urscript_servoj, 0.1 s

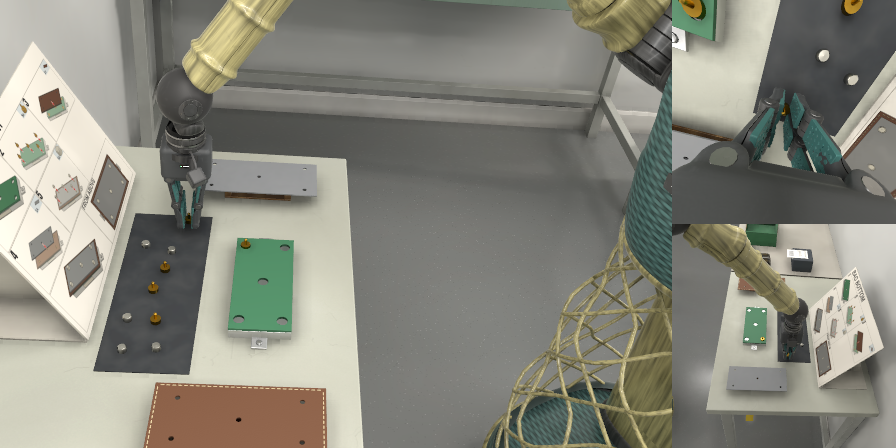R joints 126 21 -4 87 -16 -38 -73, 804 -467 33, 0 -1 -100, 92 -40 0, 11. Torso joints 636. Base. Camera 1141 586 918, -40 -66 -63, -89 45 9
servoj([2.2014, 0.3720, -0.0613, 1.5100, -0.2838, -0.6672, -1.2775])
rq_move(230)
set_torso([0.636])
set_base([0.000, 0.000, 0.0000])

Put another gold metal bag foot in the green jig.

servoj([2.2398, 0.3650, -0.0673, 1.5304, -0.2841, -0.6865, -1.2720])
rq_move(255)
